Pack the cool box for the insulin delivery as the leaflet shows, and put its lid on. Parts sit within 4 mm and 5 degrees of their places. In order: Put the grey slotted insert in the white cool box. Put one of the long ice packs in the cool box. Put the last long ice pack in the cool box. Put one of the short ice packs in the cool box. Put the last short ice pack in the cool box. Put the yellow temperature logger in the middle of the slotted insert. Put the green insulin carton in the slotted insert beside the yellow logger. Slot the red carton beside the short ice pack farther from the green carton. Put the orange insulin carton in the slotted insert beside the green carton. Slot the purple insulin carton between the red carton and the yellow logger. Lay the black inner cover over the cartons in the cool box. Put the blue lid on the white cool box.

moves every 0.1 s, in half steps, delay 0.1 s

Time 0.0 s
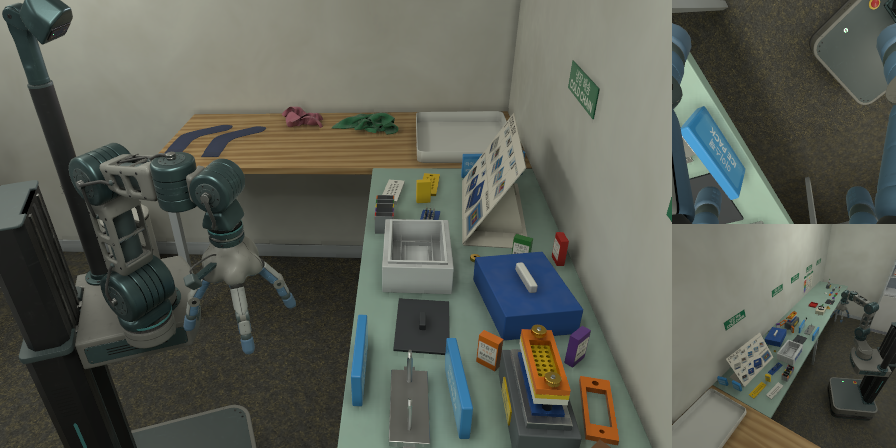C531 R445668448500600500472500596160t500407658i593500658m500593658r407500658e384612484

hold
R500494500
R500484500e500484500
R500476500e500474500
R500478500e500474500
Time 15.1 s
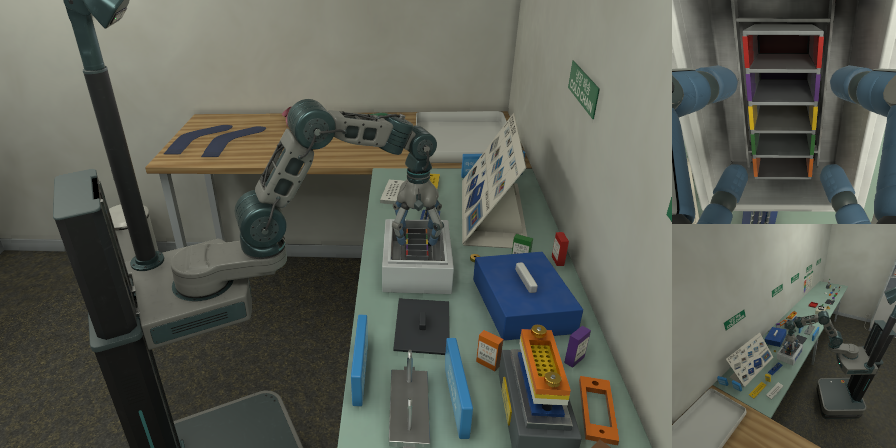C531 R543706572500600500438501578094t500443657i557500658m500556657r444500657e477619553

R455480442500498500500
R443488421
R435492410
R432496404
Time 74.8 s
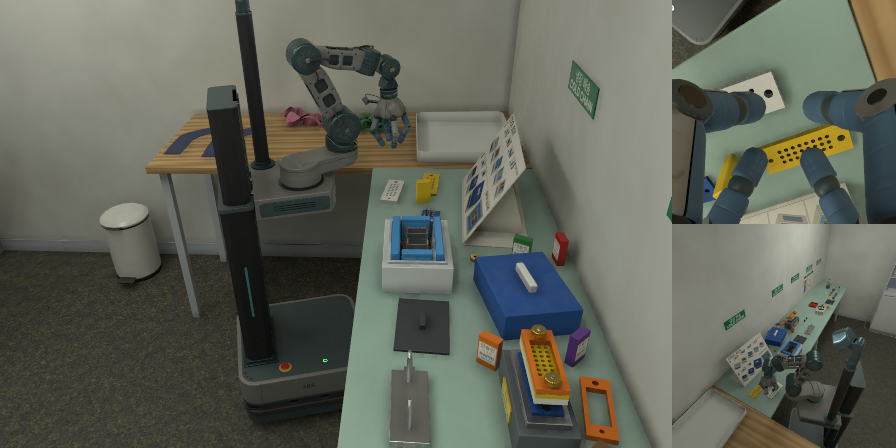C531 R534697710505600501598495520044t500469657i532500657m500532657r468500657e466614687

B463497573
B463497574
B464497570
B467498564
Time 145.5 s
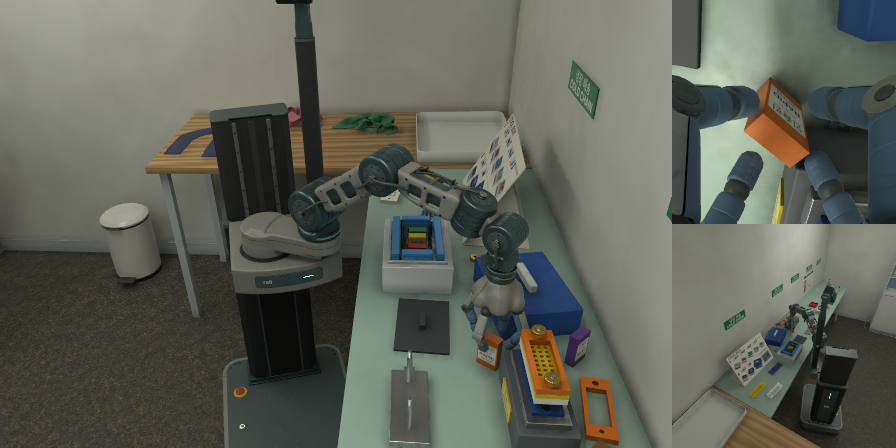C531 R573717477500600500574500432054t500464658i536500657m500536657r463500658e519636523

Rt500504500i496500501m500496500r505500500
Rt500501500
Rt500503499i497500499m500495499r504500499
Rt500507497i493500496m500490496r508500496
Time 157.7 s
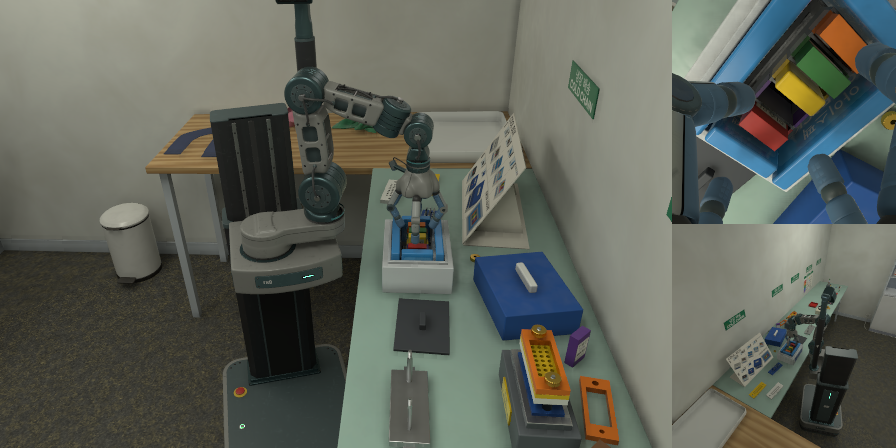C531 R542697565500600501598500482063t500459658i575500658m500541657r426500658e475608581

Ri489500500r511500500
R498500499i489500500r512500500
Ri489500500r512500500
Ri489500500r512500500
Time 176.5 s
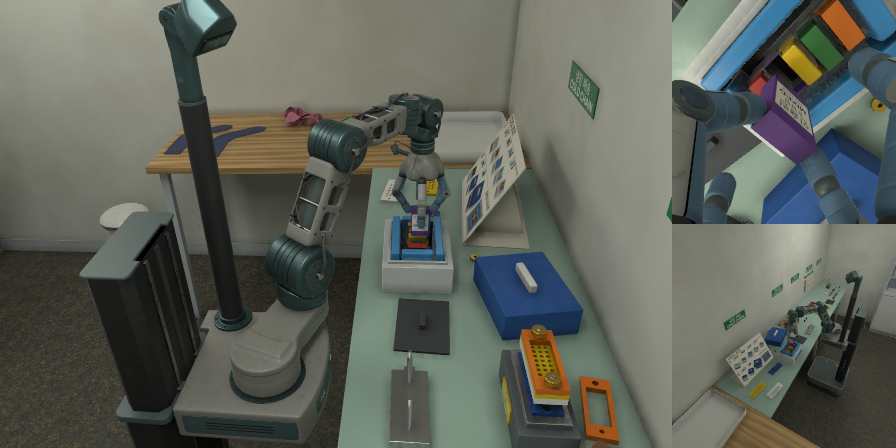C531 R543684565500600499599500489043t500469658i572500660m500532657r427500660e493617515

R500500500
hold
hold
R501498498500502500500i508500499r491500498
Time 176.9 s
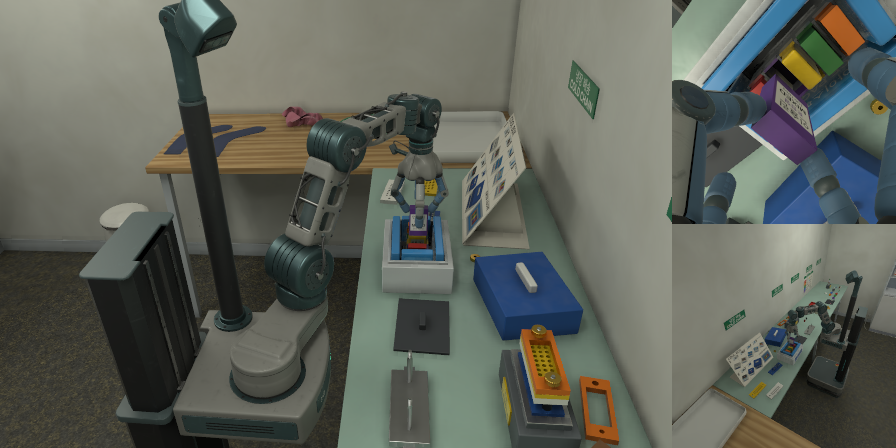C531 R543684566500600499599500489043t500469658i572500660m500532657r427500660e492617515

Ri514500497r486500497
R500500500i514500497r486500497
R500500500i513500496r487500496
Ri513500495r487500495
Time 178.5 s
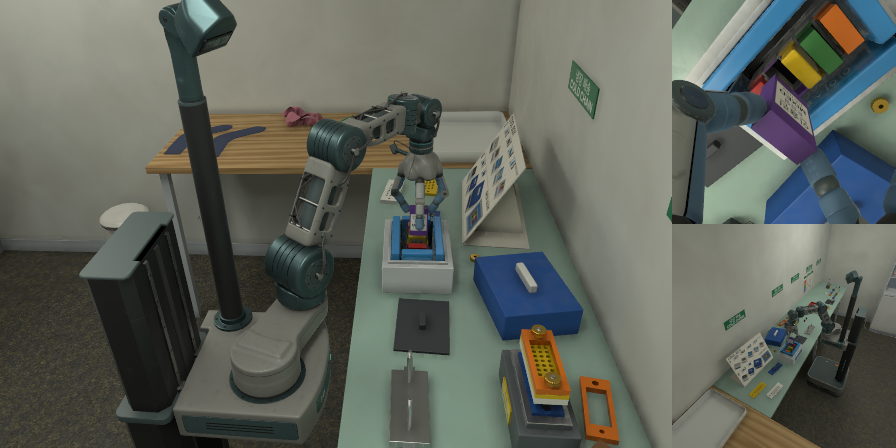C531 R543684566500600499599500488043t500469658i617500643m500532657r382500642e492617515

Ri505500496r496500497
hold
hold
R500520500502498501500
R499540502
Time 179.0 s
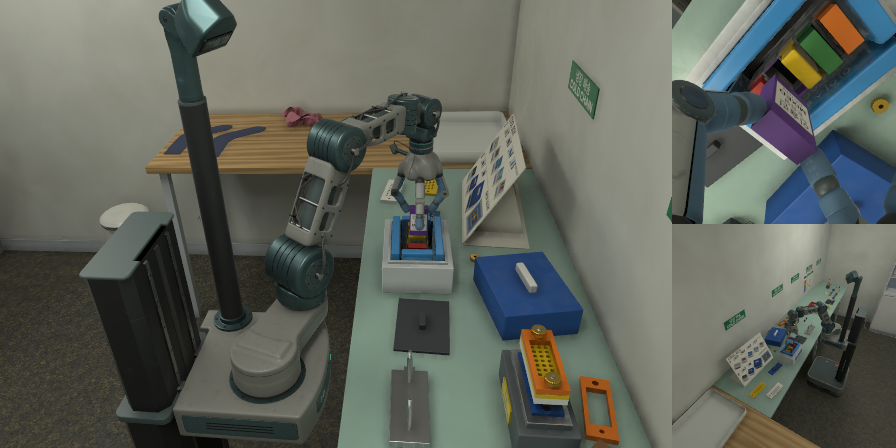C531 R543684566500600499599500488043t500469658i622500639m500532657r379500640e492617515

R500550500
R500546500
R501538498501500498500
R501532498
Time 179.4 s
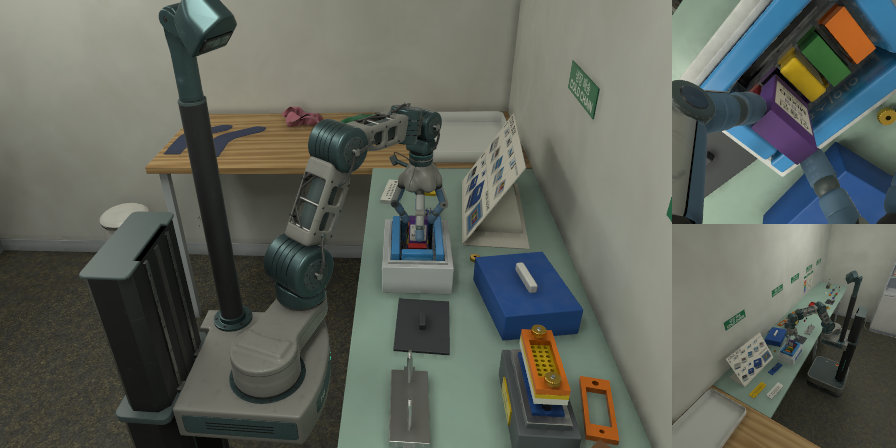C531 R543694566499600499599501489043t500469658i621500639m500532657r379500639e493617516

R498532499
R498534499
R498540499
R497544496502500501500
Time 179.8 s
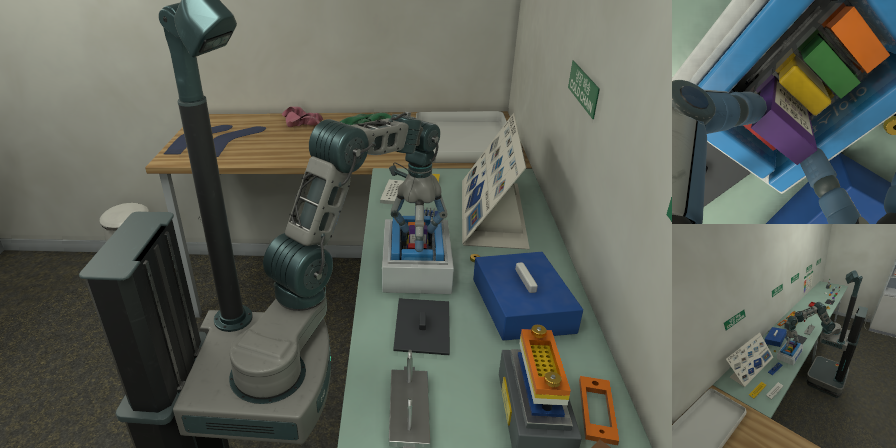C531 R543701566500600500599500489043t500469658i621500639m500532657r379500639e493618517

R499538497
R500528500
R498516499
hold
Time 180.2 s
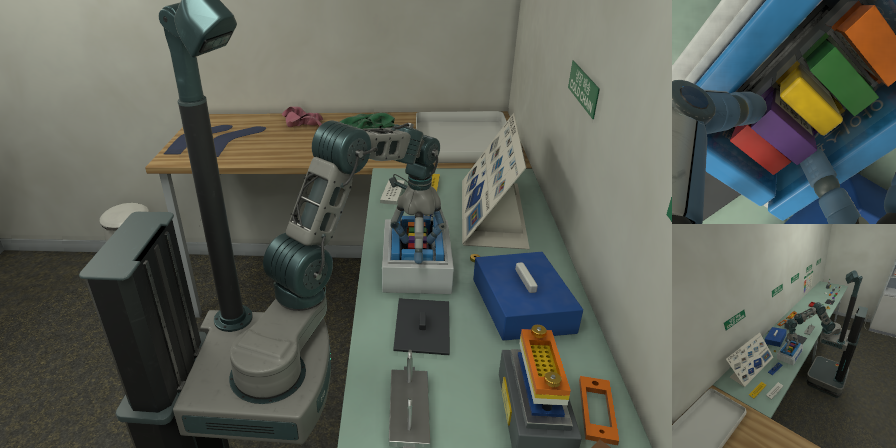C531 R542709566499600500599501489043t500469658i621500639m500531657r379500639e495619518

Ri504500497r496500497
hold
hold
Rt500492500i502500499m500504500r498500499
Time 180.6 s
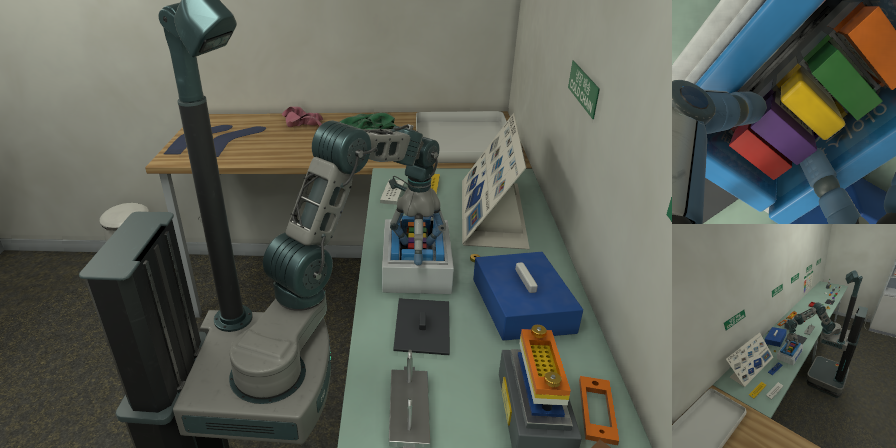C531 R542709566499600500599501489043t500469658i624500637m500531657r376500637e495619518

Rt500489500m500506500
Rt500488499m500507500
Rt500487500i501500499m500509501r499500499
R497502501t500488502i502500497m500510502r498500497
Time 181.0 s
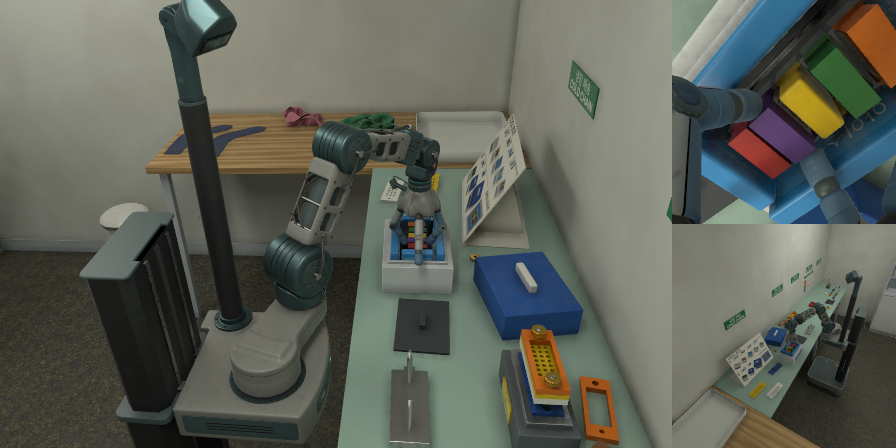C531 R543709565499600501599501489047t500465656i626500636m500531656r374500636e495619517

Rt500490504m500511503
Rt500496504m500510503
Rt500500504
Rt500501504i501500499r499500499
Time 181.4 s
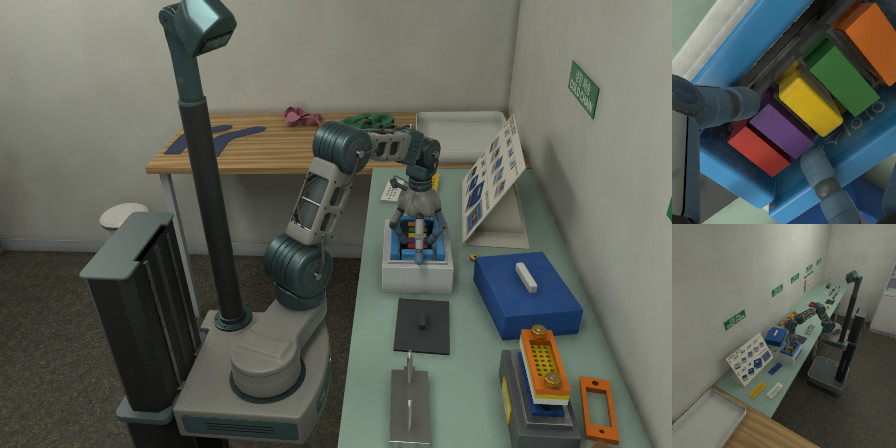C531 R543709565499600501599501489049t500464657i628500634m500532656r372500634e495619517

Rm500508503
Rt500497501m500506502
Rt500495498m500504502
Rt500493497m500503502
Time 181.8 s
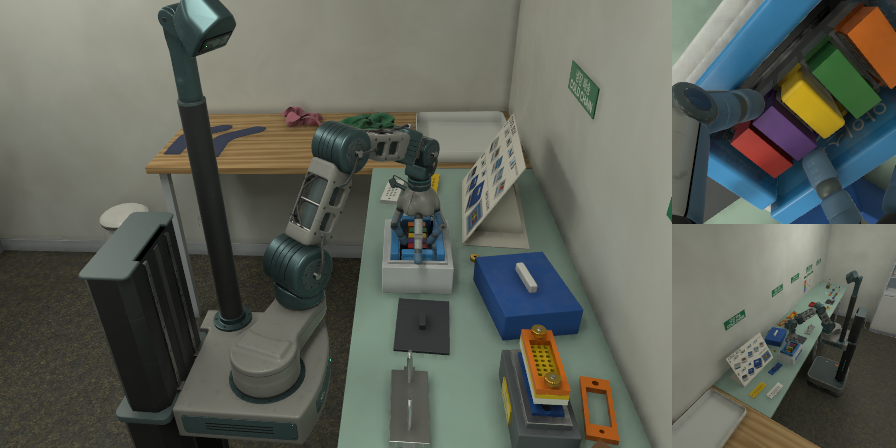C531 R542709565499600501599501489048t500467660i629500633m500534657r371500633e495619517

R500498500t500493497m500503502
R500484500t500493497
R500470500t500493499
R500458500t500497502m500502500
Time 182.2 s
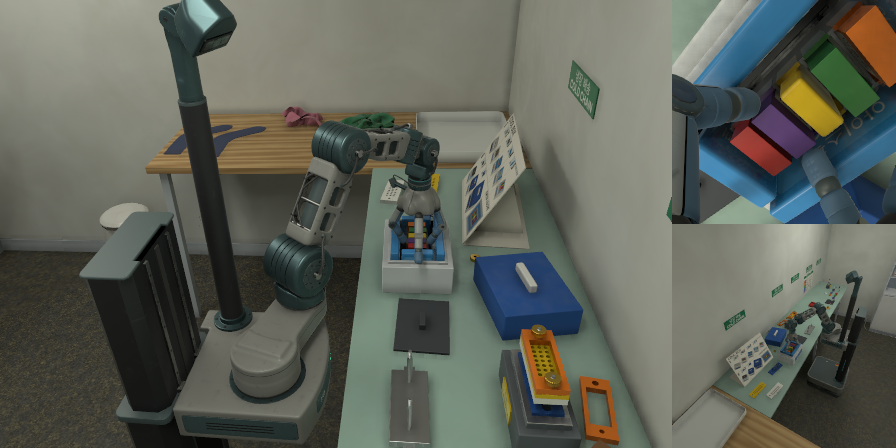C531 R542708565499600500599501489053t500462656i629500633m500535658r371500633e494619517

R500462500t500503503m500499499
R500480500t500506502
hold
Rt500503500
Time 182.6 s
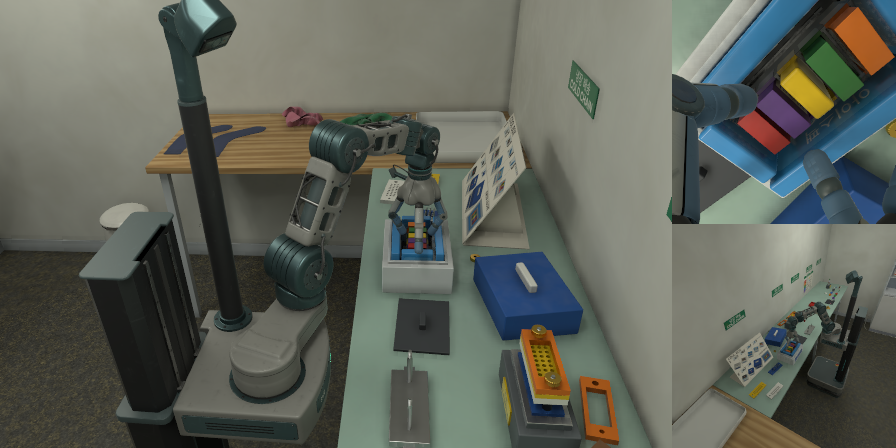C531 R542701566500600501599501489054t500462658i629500633m500535658r371500633e493618516

hold
R500498496500498500500t500499500i471500521m500502500r529500521
R498490477500490500500i452500525r548500525
R497482452500482500500i457500520m500501500r543500520
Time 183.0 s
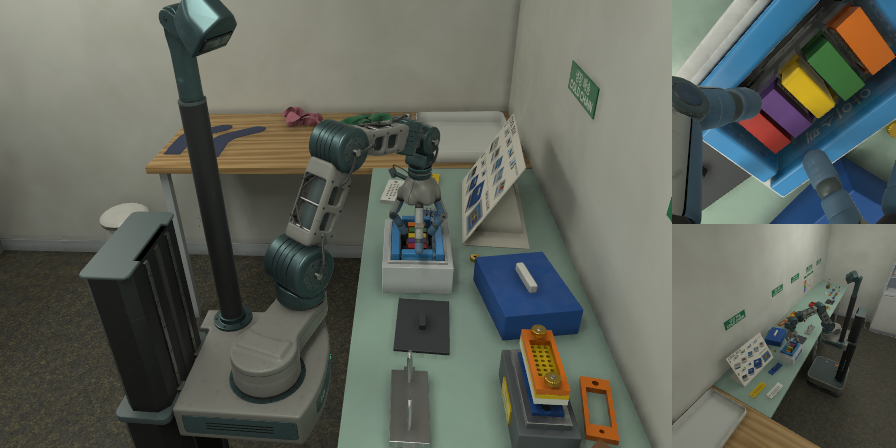C531 R542701565499600500600501491052t500464658i616500644m500536658r384500644e493618516

R495480428501474498500
R493486414500470500500i485500501r515500501e467474450
R494494408500468500500i488500500r512500500
R493504405498468499500i488500500r512500500
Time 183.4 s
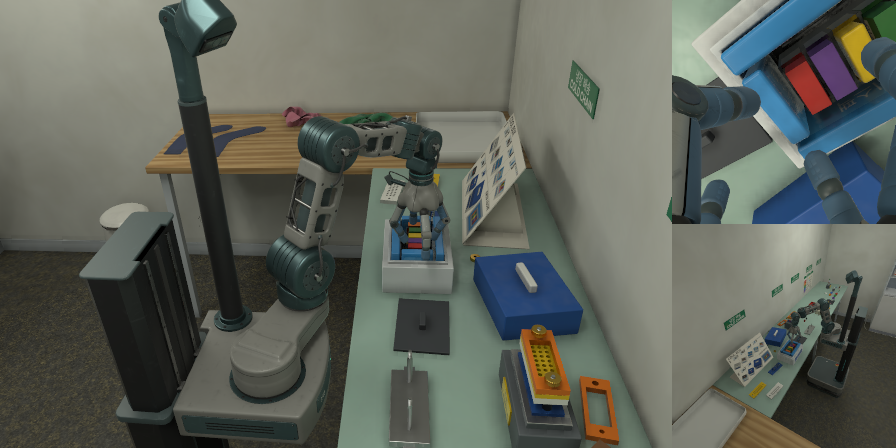C531 R541698549500600501600500510054t500464658i579500658m500536658r421500658e488613507

R496512404498468499500i488500500r512500500
R495518406497468501500i488500500r512500500
R496526409497468501500i488500500r512500500
R498534414500466500500i488500500r512500500
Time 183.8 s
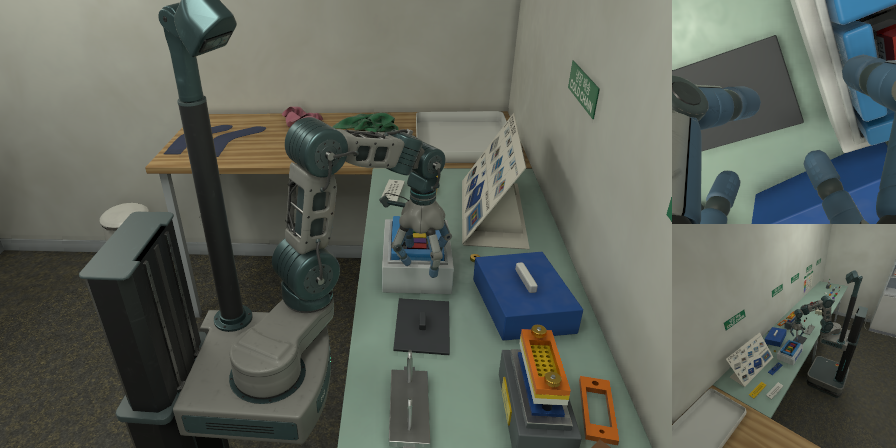C531 R540701530500600501594499533054t500464658i565500657m500536658r435500658e483609496

R498544423500468500500i488500500r512500500
R497554434498470499500i488500500r512500500
R496558449497476501500i488500500r512500500
R497552461497484501500i488500500r512500500
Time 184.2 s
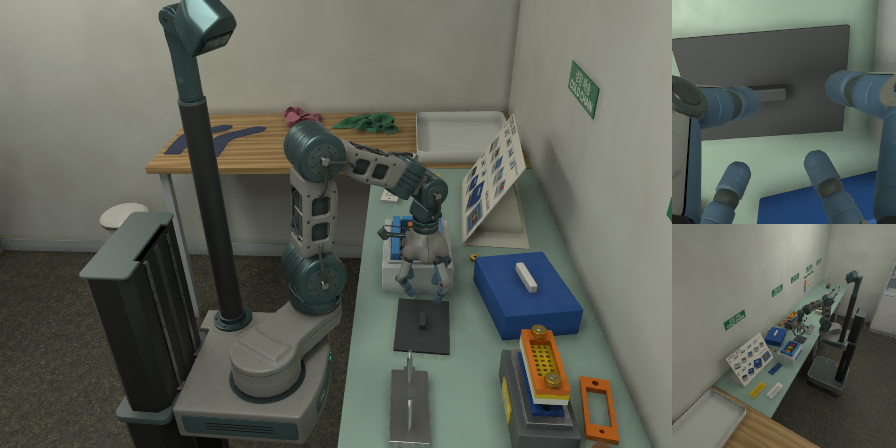C531 R540711514501600501584499554054t500463658i551500658m500536658r449500658e482608489

R498530477500492500500i488500500r512500500
R499510493t500503499i497500499m500496499r503500499
Rt500507497i493500497m500489496r508500497
Rt500499500i496500500m500501500r504500500
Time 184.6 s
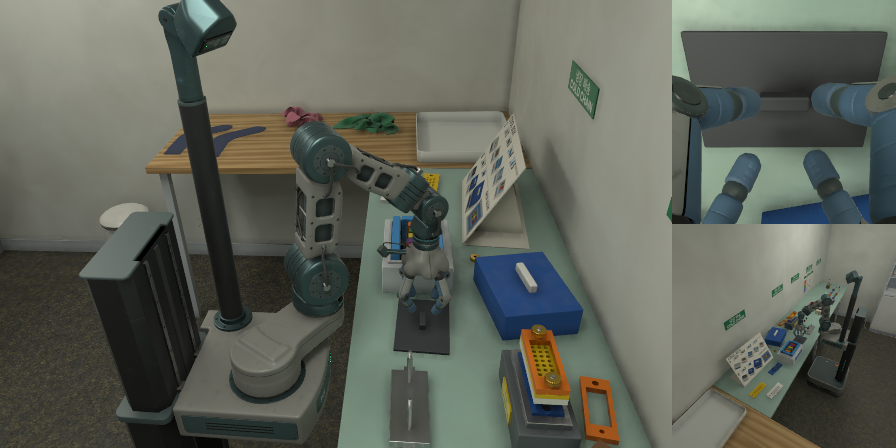C531 R539716510500600501581499558050t500465657i540500657m500535657r460500657e485608488

Rt500497501
R498512499
R500534500498500499500
R500550500
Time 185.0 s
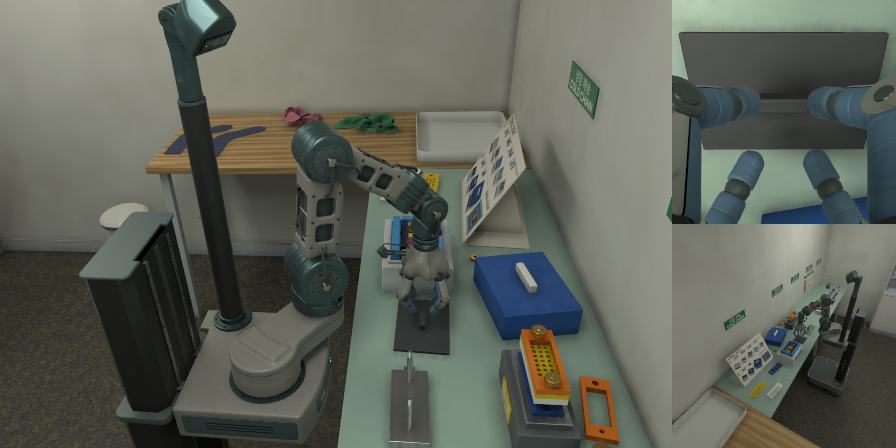C531 R539718510500600501581499558053t500464657i536500657m500536657r464500657e486608488

R500554500
R500548500500502500500
R500538500
R500524500500500500500
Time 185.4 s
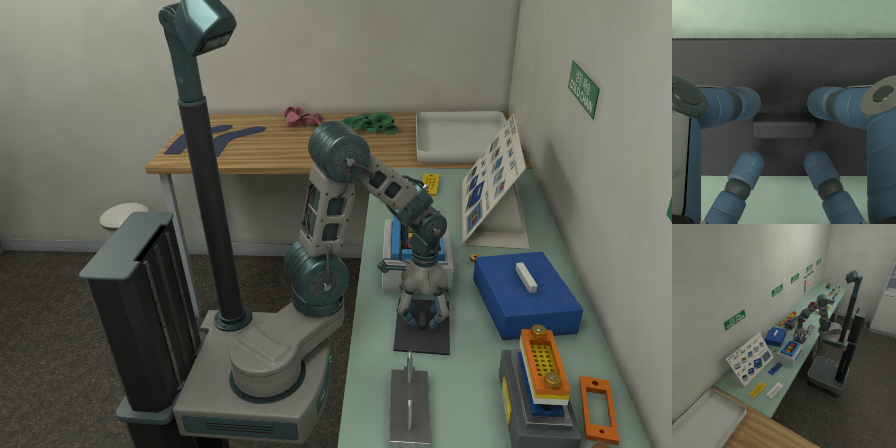C531 R539729510500600500582500558054t500464658i536500657m500536658r464500657e493610492

R500510500
hold
hold
Rt500512500i488500500m500488500r512500500
hold
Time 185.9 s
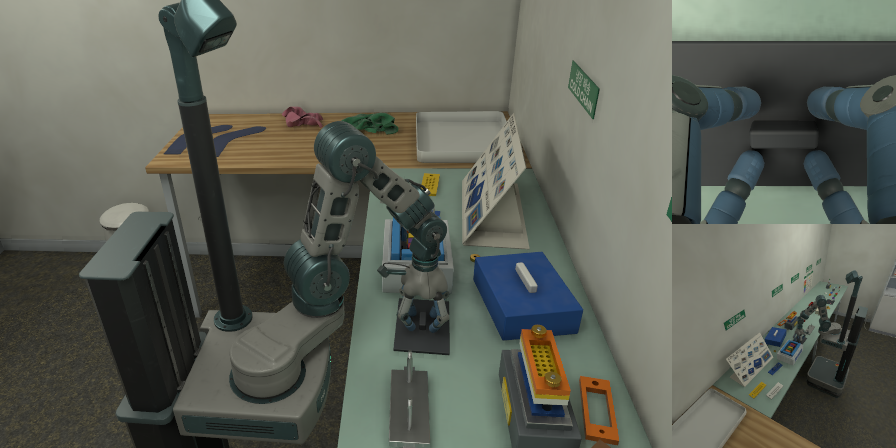C531 R539731510500600500581500558054t500464658i536500657m500536658r464500657e496611493

Rt500513500i488500500m500487500r512500500
Rt500506500m500494500
Rt500505498i493500497m500493497r507500497
Rt500510495i486500493m500485493r515500493
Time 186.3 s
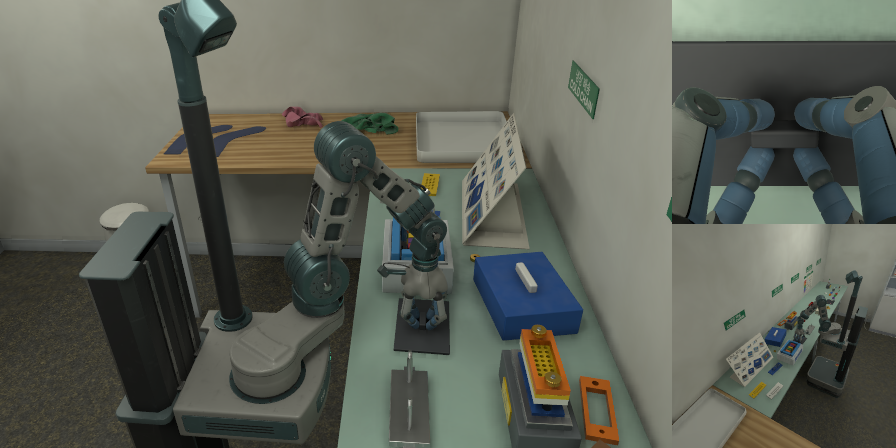C531 R539731510500600500581500558028t500477658i524500658m500524658r476500658e496611493

Rt500514492i479500488m500478488r522500488
Ri480500490
R500492500
R500476500m500481490
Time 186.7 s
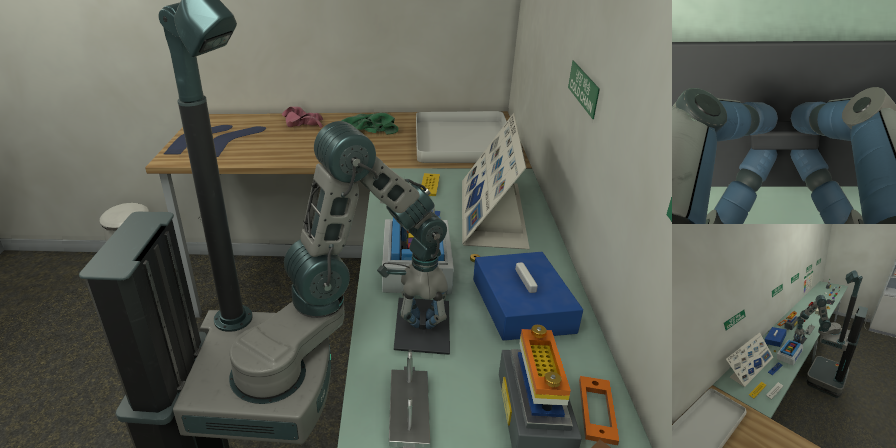C531 R539731510500600500581500558022t500480656i521500656m500521656r479500656e496611493

R500458500i482500491
R500442500
R498426508
R493414523500498500500
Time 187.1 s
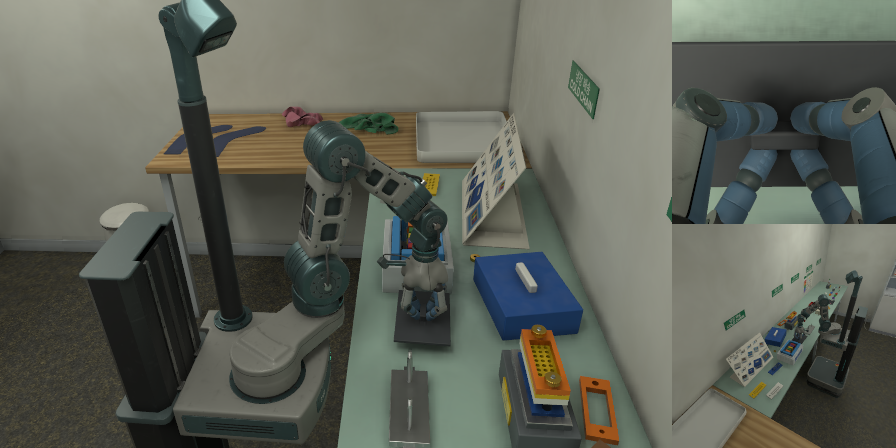C531 R539723510500600500581500558022t500480656i521500656m500521656r479500656e490609490

R491412540500496500500e451498500
R492418552499494502500
R497432565
R503450580499496502500
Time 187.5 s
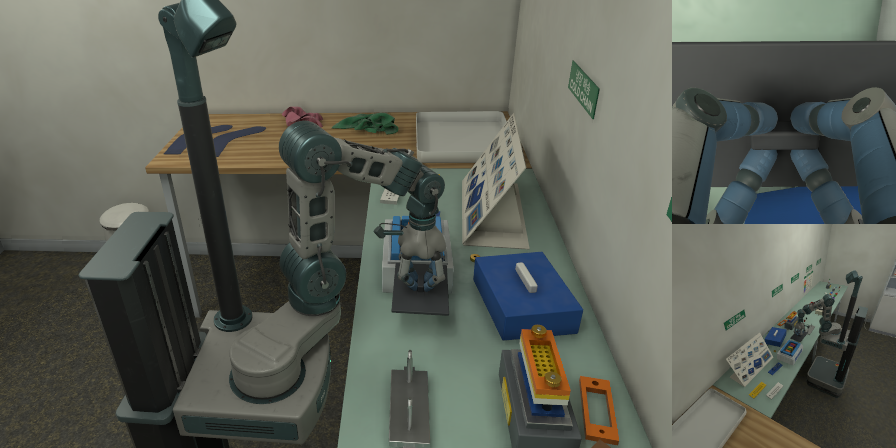C531 R538705518500600500580500560022t500480656i521500656m500521656r479500656e480608489

R511470595
R517486609500498500500
R520494613
R518498616
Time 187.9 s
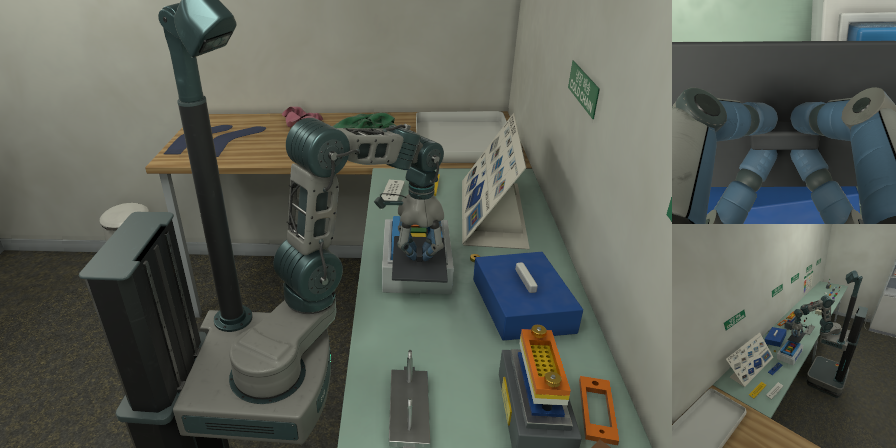C531 R540697537500600499579501561022t500480656i521500656m500521656r479500656e485610497

R513500614503498499500
R509502609
R504504596
R501508579
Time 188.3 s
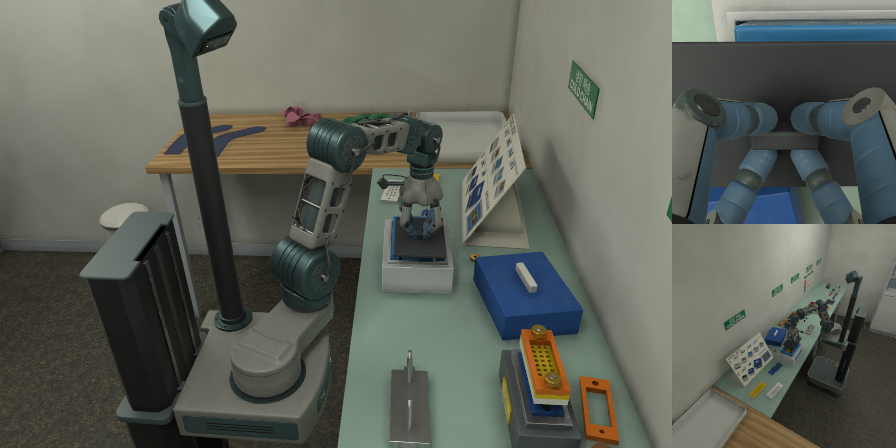C531 R543697561500600499578501562022t500480656i521500656m500521656r479500656e493615511

R501510552
R502506523
hold
hold
